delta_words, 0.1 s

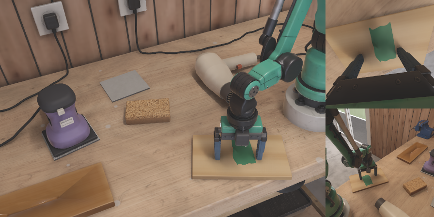R 117 558 491, 0 100 0, 100 0 -7, 76. Camera 582, -5 65 76, 100 8 0

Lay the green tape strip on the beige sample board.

R left 1 down 2 away 10 ccw 5 open 1
